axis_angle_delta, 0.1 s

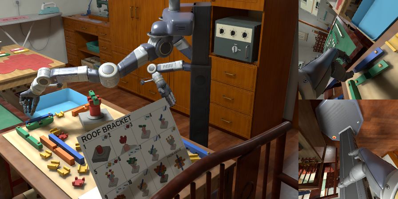R 85 -82 763, -42 90 -13, -31 -27 -91, 96, tips 15 -12 123, 21 106 124, 4 106 125, -13 107 122, -28 104 102. L 718 422 885, 22 26 -94, -77 64 0, 29, tips 15 -25 124, 24 -68 125, 6 -69 126, -10 -41 65, -22 -39 59. Base. Camera -141 1844 1606, 16 -90 -40, -99 -16 -3

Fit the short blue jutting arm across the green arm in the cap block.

right position: 0.0 0.0 0.0; thumb: 0.0 0.0 0.0
left position: 0.0 0.1 -0.3; rotation: 0.27 -0.93 -0.25 0.5; gripper: 2.8; thumb: 0.0 0.0 0.0; ring: 0.0 0.0 0.0; little: 0.1 0.0 -0.1
base: 0.0 0.0 0.0
